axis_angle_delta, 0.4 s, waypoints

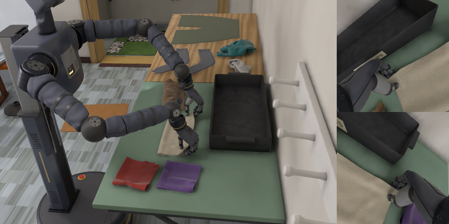R 629 -152 32, -31 11 -94, 95 0 -31, 10, tips 15 34 124, 21 59 125, 5 59 125, -13 58 122, -28 60 110. L 629 102 32, -31 -11 -94, -95 0 31, 13, tips 15 -33 125, 21 -60 125, 4 -61 125, -13 -58 122, -28 -61 109. Base. Camera 801 -1345 1019, -16 82 -55, 99 15 -6

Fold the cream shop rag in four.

right position: 1.6 0.0 1.4; rotation: -0.50 -0.48 0.72 0.5; gripper: 3.0; thumb: 0.0 -1.1 0.0; index: 0.0 1.1 0.0; middle: 0.0 1.1 0.0; ring: 0.0 1.2 0.0; little: 0.0 1.2 0.0
left position: 1.7 -0.1 1.4; rotation: 0.38 -0.93 0.02 0.5; gripper: 2.9; thumb: 0.0 0.9 0.0; index: 0.0 -0.9 0.0; middle: 0.0 -0.9 0.0; ring: 0.0 -1.2 0.0; little: 0.0 -1.1 0.0
base: 0.0 0.0 0.0
